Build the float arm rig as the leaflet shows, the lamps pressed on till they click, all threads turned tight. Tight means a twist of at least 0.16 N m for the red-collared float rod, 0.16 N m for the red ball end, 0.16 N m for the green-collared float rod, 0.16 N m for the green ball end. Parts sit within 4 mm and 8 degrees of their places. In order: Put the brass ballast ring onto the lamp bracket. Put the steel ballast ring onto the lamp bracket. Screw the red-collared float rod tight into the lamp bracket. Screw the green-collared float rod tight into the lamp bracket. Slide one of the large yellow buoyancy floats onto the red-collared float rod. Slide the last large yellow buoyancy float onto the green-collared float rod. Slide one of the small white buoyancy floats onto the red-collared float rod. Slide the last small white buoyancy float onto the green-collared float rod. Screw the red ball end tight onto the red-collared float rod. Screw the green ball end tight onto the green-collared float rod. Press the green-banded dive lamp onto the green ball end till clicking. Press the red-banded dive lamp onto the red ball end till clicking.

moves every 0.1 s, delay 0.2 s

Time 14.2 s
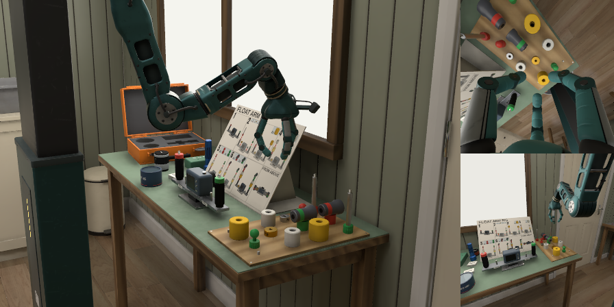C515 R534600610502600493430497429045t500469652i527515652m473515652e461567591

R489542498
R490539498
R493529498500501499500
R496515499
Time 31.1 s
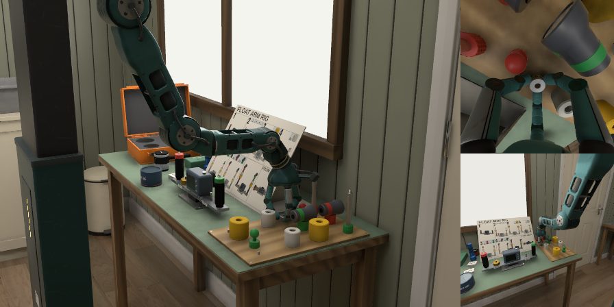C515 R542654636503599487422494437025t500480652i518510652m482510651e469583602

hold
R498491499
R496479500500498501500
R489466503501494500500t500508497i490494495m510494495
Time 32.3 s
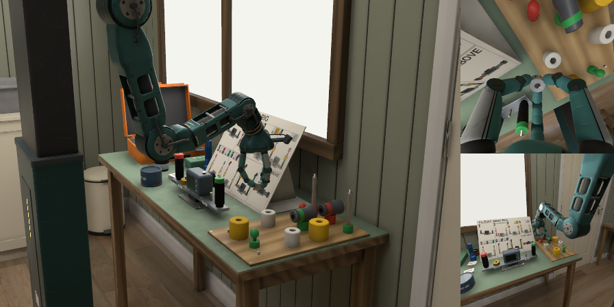C515 R520627640509599490454496411023t500480652i517510652m483510652e453588595

R476486505499481499500
R478488505499482499500
R480489505499482499500
R482490506500482499500
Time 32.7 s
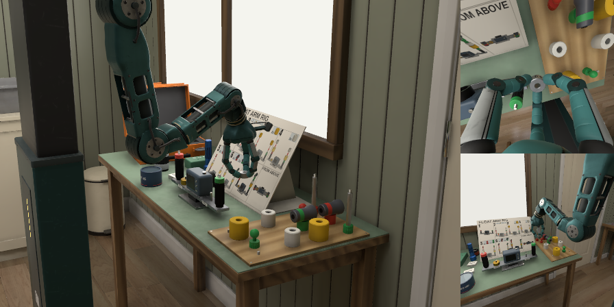C515 R511622642514599492477496403023t500480652i517510652m483510652e449589594

R484491507500481499500
R485493508499481499500
R486494508499482498500
R487495509499482498500
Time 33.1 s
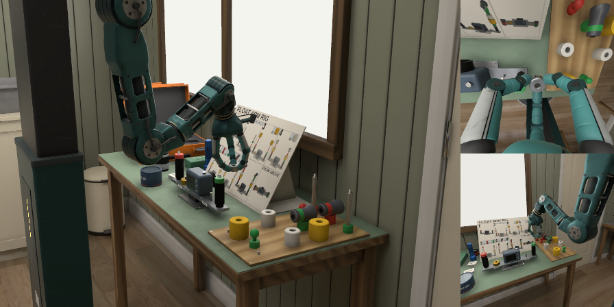C515 R502617645518598496507495400023t500480652i517510652m483510652e447589593

R488496509499482499500
R490497511500482499500
R491498511500481499500
R491499512499481499500
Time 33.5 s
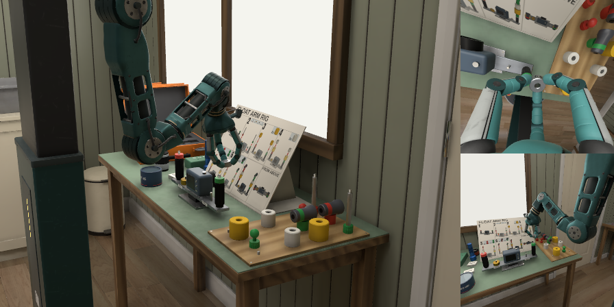C515 R497616649521598501533493406023t500480652i517510652m483510652e448589594

R492501512499482500500
R492503513500482500500
R493503513500482500500
R493505514499481501500
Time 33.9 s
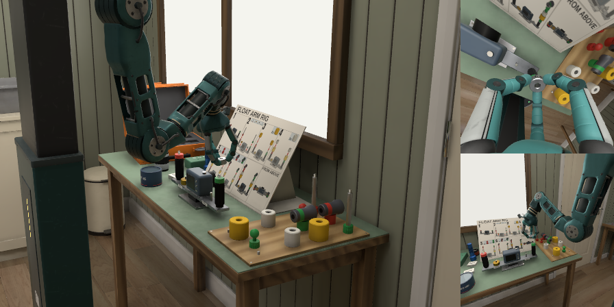C515 R494616654521598505555492417023t500480652i517510652m483510652e449589596

R492507513499481501500
R492511513499482501500
R492514511499482502500
R491518507498484503500
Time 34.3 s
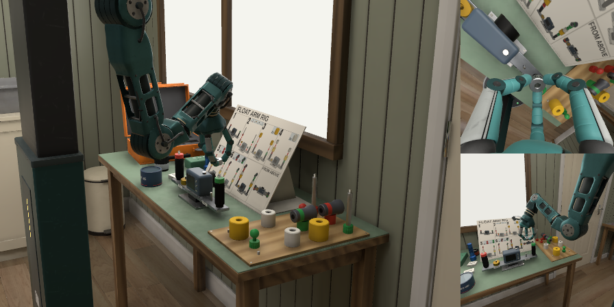C515 R491618660519598510575492435023t500480652i517510652m483510652e452588599

R491521503497486503500
R493520499497490503500
R496516497498494502500
R497511496498497501500i488492494m512492494
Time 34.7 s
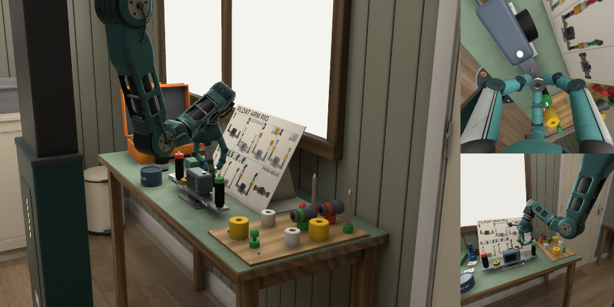C515 R487628662512599509589493455023t500480652i517510652m483510652e453587602

R498508497
R498504498
hold
hold
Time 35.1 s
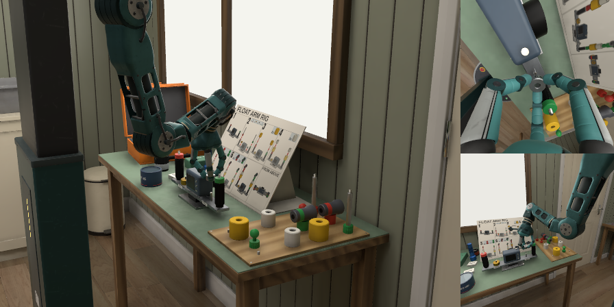C515 R486631661511599508590493458023t500480652i517510652m483510652e453587601

hold
R501508500
R501517500499500500500
R501521499
R500520500
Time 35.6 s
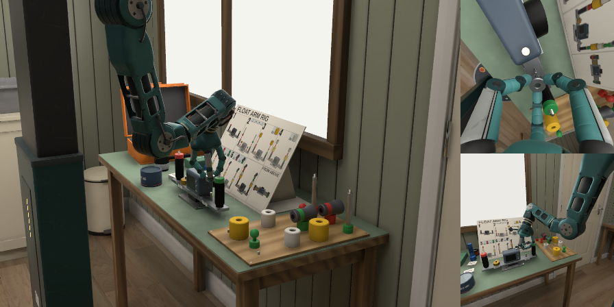C515 R486634661511599508590493458023t500480652i517510652m483510652e452588601

R500517500i488492494m512492494
R500512500i488492494m512492494
R500507500i488492494m512492494
R500505500i488492493m512492493
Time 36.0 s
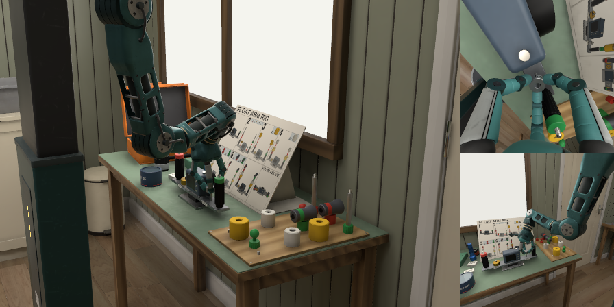C515 R486641661511599507590493458023t500480652i517510652m483510652e452588600

Ri488492493m512492493
Ri488492494m512492494
Ri488492494m512492494
Ri488492494m512492493
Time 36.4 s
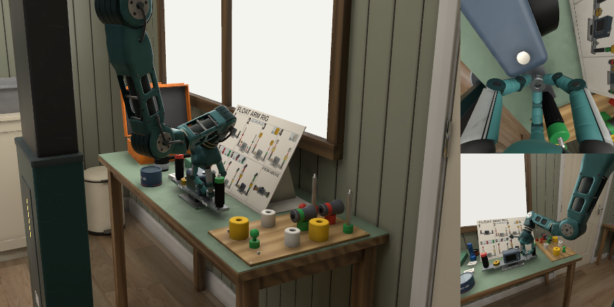C515 R486644661511599507590493458023t500480652i517510652m483510652e452588600

R500500500i488492494m512492493
R500505500i488492494m512492493
R500510499i488492494m512492494
R500511499i488492494m512492494
R499508500i488492494m512492494
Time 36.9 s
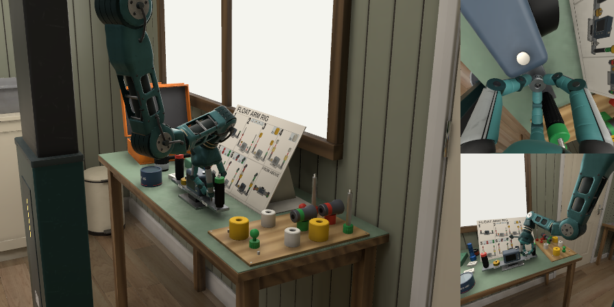C515 R486645661511599507590493457023t500480652i517510652m483510651e452588600

R499506500i488491494m512492494
R500504500t500507497i491493496m509494496
Rt500502499i497498499m503498499
Rt500499500i501500500m499500500
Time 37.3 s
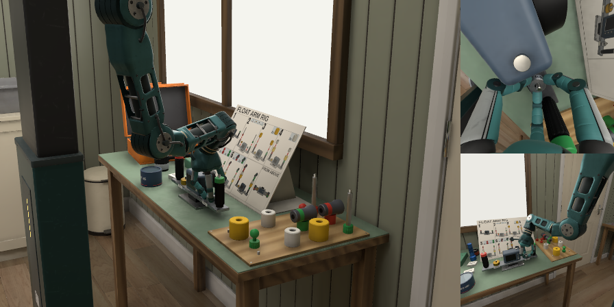C515 R486648661511599507590493458023t500481652i518510652m483510652e452588600

Rt500498501
Rt500498500i501501499m498501499
Rt500497500i502501499
Rt500495501i503502500m497502500
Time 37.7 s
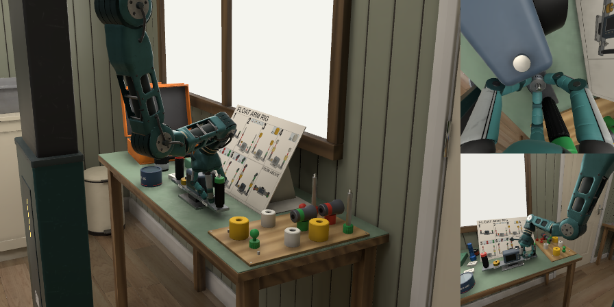C515 R486648661511599507590493458026t500480652i519511653m482511652e452588600

Rt500494501i502501500
Rt500494501
Rt500494501
Rt500495501
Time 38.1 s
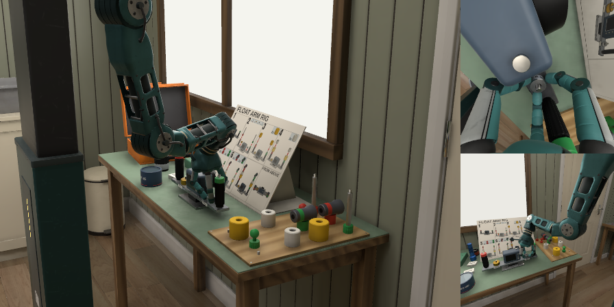C515 R486648661511599507590493458031t500478651i522513652m479512651e452588600

Rt500495502
hold
R499500500
R499491500
R499479500
R500464500t500501500
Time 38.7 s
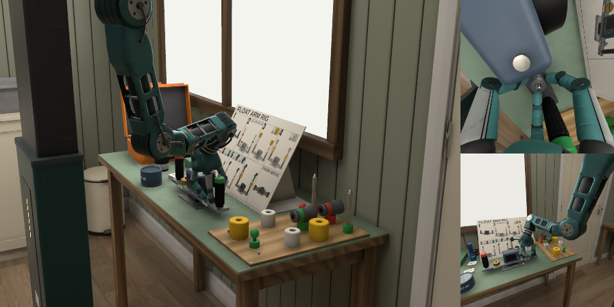C515 R486647661511599507590493458036t500472653i522513652m478512652e452588600

R501455500t500504500i498499501m501500501
R502457503501501499500t500506500i497498501m503498501
R505462507503503499500t500503499i499499500m501500500
R510463511505506497500t500505498i495497498m505497498
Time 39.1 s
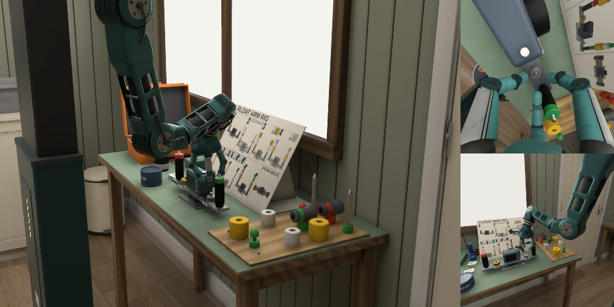C515 R487630662512599508590493457032t500475653i521512653m479512653e453587601

R516458515507510496500t500502500i498499500m502499500
R519456515508513495500t500504499i495497498m505497498
R522456513509514495500t500507498i491495496m508495497
R523458509509515496500t500500501i501501501m499501501
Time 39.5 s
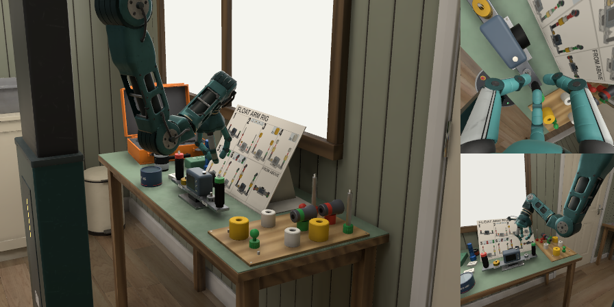C515 R493613667519597515583493445024t500479652i517510652m483510652e457586605

R523461507508516497500t500497501i504502502
R523464505507517497500
R523467504507517497500
R523469502507517498500
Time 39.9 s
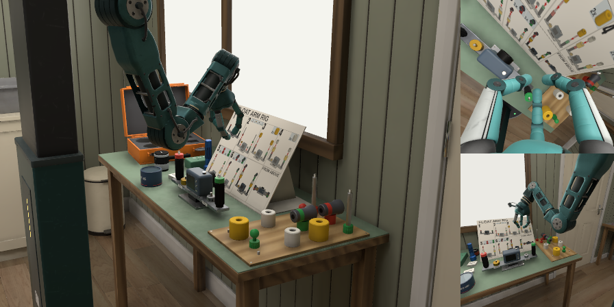C515 R503596670528594521568496427025t500479652i517510652m482510652e463583610

R523471501507517499500
R524474499507517500500
R524476499507517501500
R523479498506517502500
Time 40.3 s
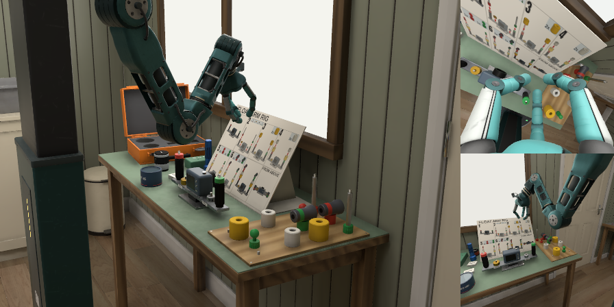C515 R513583671535591523547504412026t500478652i518510652m482511653e468581613

R523482498506517502500
R524485497506517503500
R524487496505516503500
R524490496505516504500
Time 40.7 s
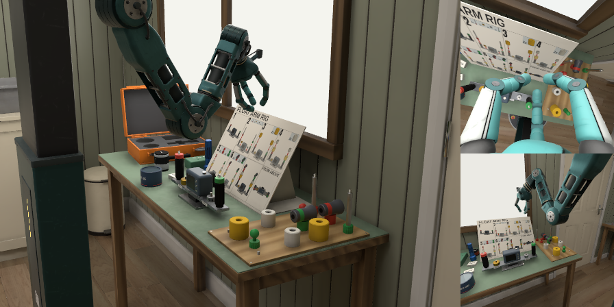C515 R523575670537590522523514404026t500478652i518510652m482511653e474578615

R525493495505517505500
R525497495504517506500
R526499495504517506500
R525503494503516506500
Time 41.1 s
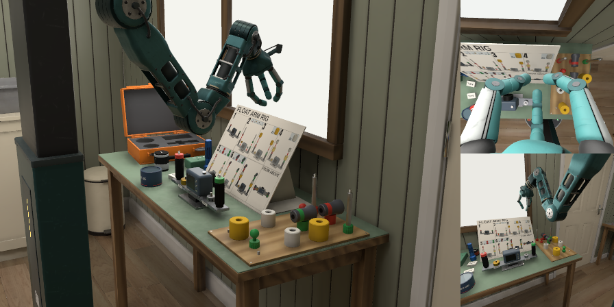C515 R533572668535592519498521402026t500478652i518510652m482511653e479574615

R525506494503516507500
R526510493502516507500
R526513492501516508500
R525518491501516508500
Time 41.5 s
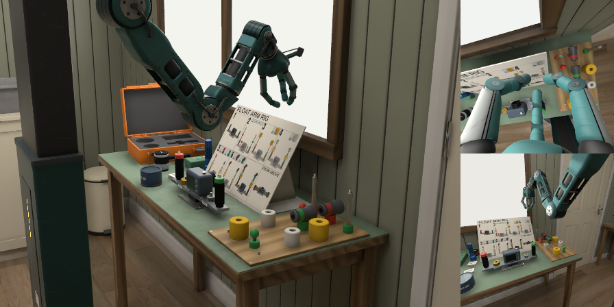C515 R544575665529594515472523407026t500478652i518510652m482511653e484572615

R525522491501516508500
R524526489500516508500
R523530488499515509500
R521536486498515509500
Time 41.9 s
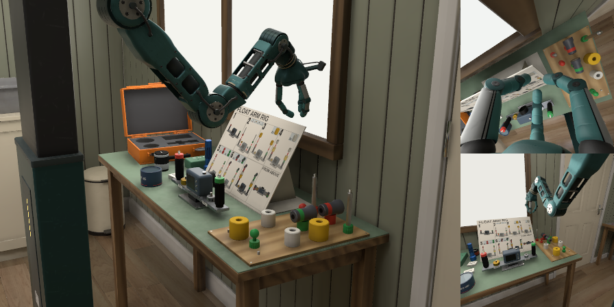C515 R553582661521597511451520415026t500478652i518510652m482511653e487570614

R519541485498515509500
R516545485497514508500
R513547485497512508500
R509544487498509506500
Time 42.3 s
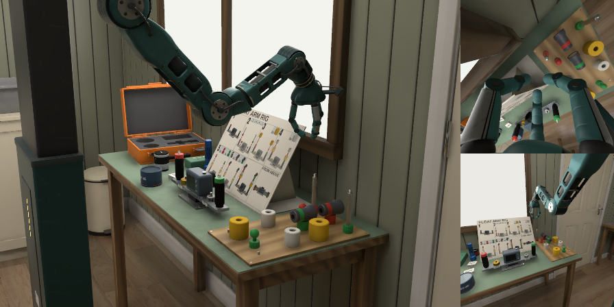C515 R562601654507600504430508429026t500478652i518510652m482511653e491568612

R505538490498507504500
R502528494
R500519497
R500512499500501500500
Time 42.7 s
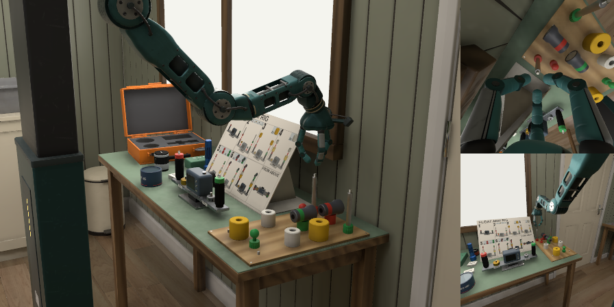C515 R565617650500600501422500437026t500478652i518510652m482511653e492568611

R500508500
hold
hold
R500500500
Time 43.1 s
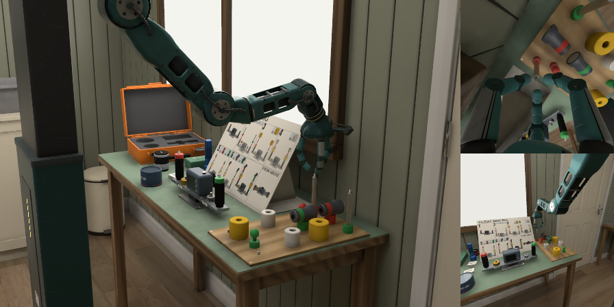C515 R565621649500600501422500438026t500478652i518510652m482511653e491568611

hold
R500501500
R499508501
R499517502499500500500
R499527502
R500531501
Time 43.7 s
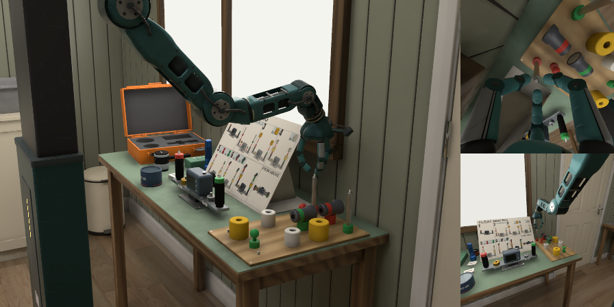C515 R565624650500600500422500438026t500478652i518510652m482511653e491568611

R500528500
R500521500
R500515500
R500510500
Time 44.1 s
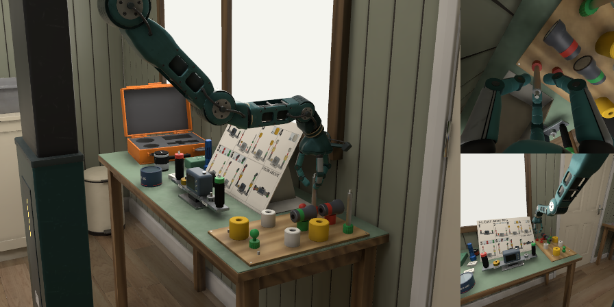C515 R565635650500600500422499438026t500478652i518510652m482511653e492567611

R500506500
R500504500
R500502500
hold
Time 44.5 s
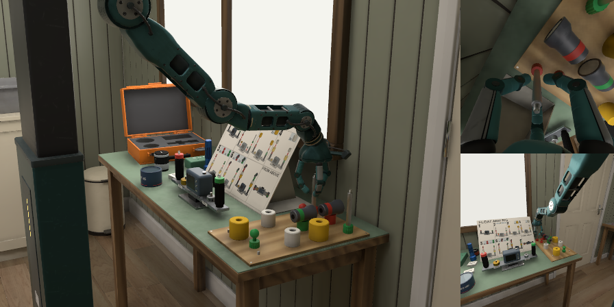C515 R565639650500600500422500438026t500478652i518510652m482511653e493567612

hold
Rt500504500i496498500m504497500
hold
Rt500504500i496497500m505497500
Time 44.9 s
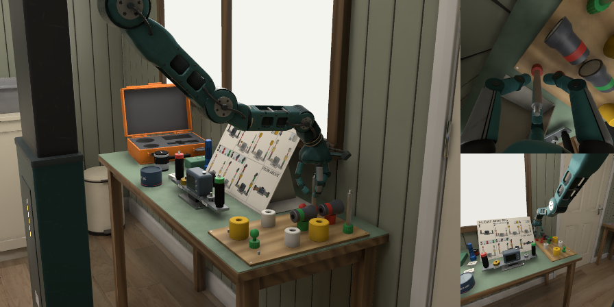C515 R565640650500600500422500438026t500479652i518510652m482511653e493567612

Rt500504500i495497500m505497500
Rt500504500m505497500
Rt500504500i495497500m505497500
Rt500500501i499500499m505497499
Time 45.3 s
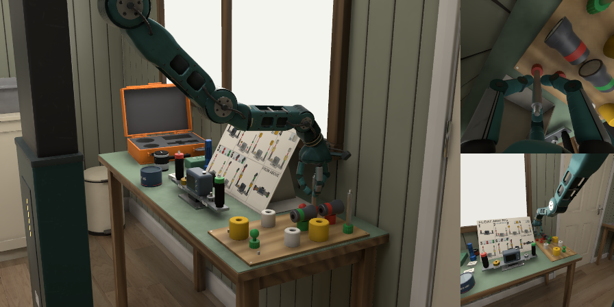C515 R565640650500600500422500438013t500485652i513507653m488507653e493567612

Rt500502498i495497497m504497497
Rt500506497i491495495m508495495
hold
Ri492495496m507496496
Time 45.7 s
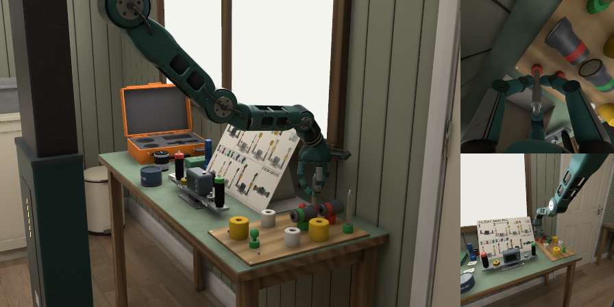C515 R565640650500600500422500438010t500485652i511507652m490506653e493567612

hold
Rt500506497i493495496
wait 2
R500489500
R500476500
R500462500
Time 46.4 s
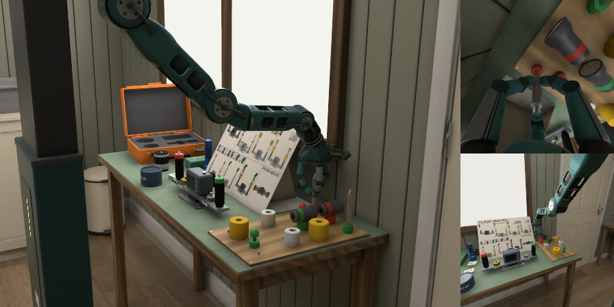C515 R565638650500600500422500438010t500486652i511506652m490506652e492567612

R499453500
R500447500i492494495m508495495
R500447500t500507497i491494495m509494495
R501446500t500508496i490493494m510494494
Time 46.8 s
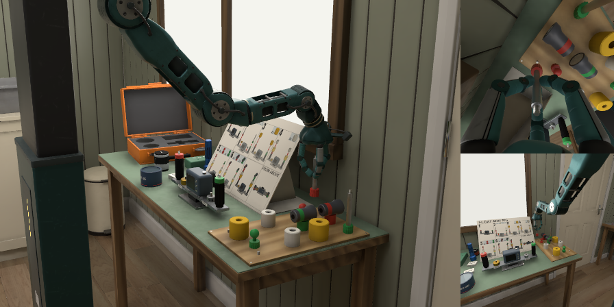C515 R565620650500600500422500438010t500486652i511506652m490506652e491568611

R500447501i490493494
R497449503499498501500i490493494
R492454507498494501500i490493494
R486462514497489501500i490493494
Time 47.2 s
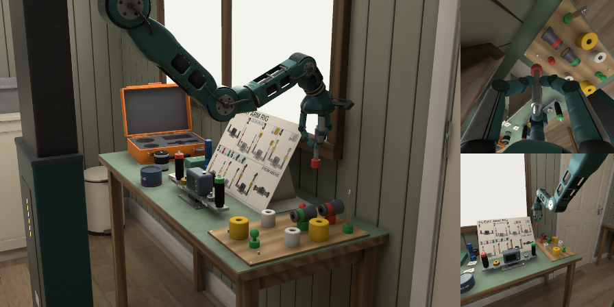C515 R564598650500600500422500437009t500486652i511506652m490506652e495564613

R481471519496486502500i490493494
R478480522496484502500i490493494
R478486522496483502500i490493494
R477491522496482502500i490493494
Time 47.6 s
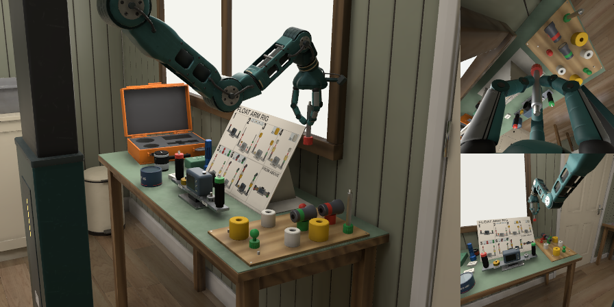C515 R557584657499600494436495423009t500486652i511506652m490506652e497560619

R478493522497482502500i490492494m509494494
R478496522497482501500i490492494m509494494
R478497521497482501500i490492494m509494494
R477499521497482501500i491492494m509494494
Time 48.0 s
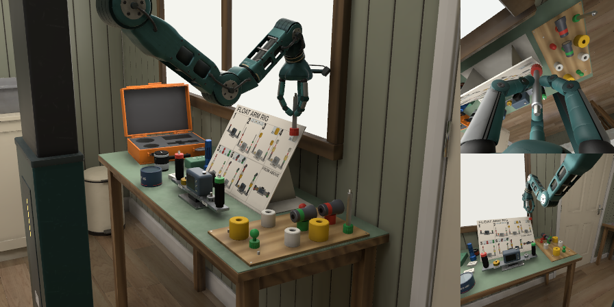C515 R548581667499599489458490410009t500486652i511506652m490506652e495558625

R477500521498482501500i491492494m509494494
R477500520498482501500i491492494m509494494
R478501519498482501500i491492494m509494495
R477502519498482501500t500508496i491492494m509494495
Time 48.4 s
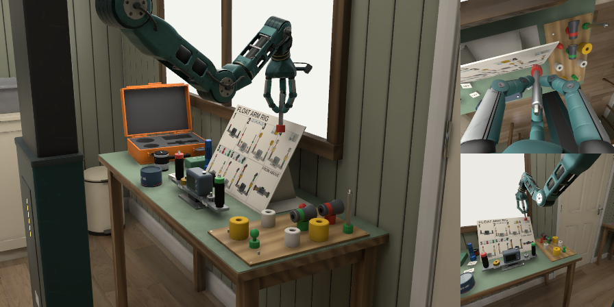C515 R538581676502599485484486402009t500486652i511506652m490506652e491557631

R476502520498482502500i491492494m509494495
R476503520499483501500i491492494m509493494
R476504519499483501500i491492494m509493494
R475504518499482501500i491492494m509493494
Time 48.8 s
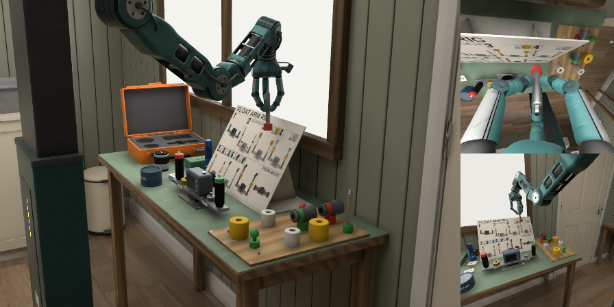C515 R528582684505598483510483402009t500486652i511506652m490506652e488556636

R474504518499482501500i491492494m509493495
R474505517500482501500i491492494m509493495
R474505517500482502500i491492494m509493495
R473505517500482502500i491492494m509493494
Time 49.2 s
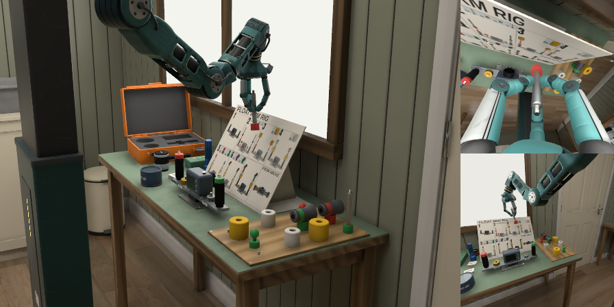C515 R519584691508598483533482407009t500486652i511506652m490506652e484556639

R472505517500482502500i491492494m509493494
R471506516500482502500i491492494m509493494
R471506516501482502500i491492494m509493495
R470507515501482502500i491492494m508493495
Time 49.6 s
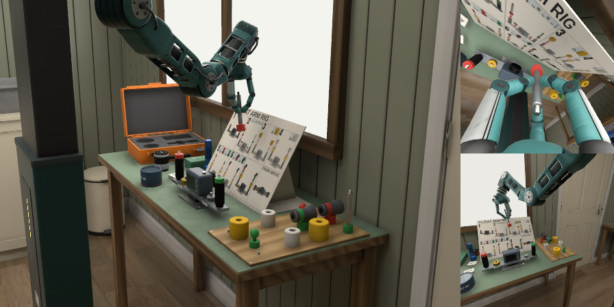C515 R506587699510598486559483421009t500486652i511506652m490506652e478556644

R469507514501482502500i491491494m508493495
R468507513501482502500i491491495m509493495
R467508513502482503500i491491495m509493495
R467508512502482503500t500509496i491491494m509493495
